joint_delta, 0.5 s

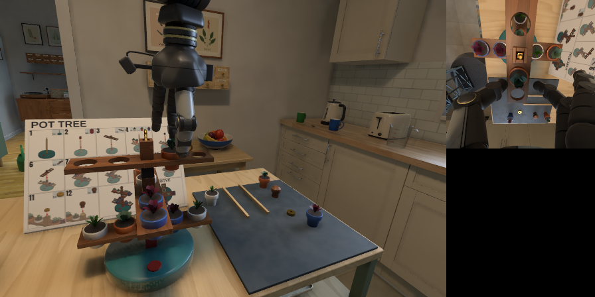R joints -23 28 -9 100 6 50 26, 695 189 276, 5 1 -100, 97 -25 5, 52, tips 0 -39 176, 30 108 170, 0 37 178, -30 108 170. Torso joints 615. Camera 285 389 399, 75 -59 -29, -60 -80 5

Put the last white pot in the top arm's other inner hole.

R583519487483509502421512t500494500i500516488m500506500r500517488
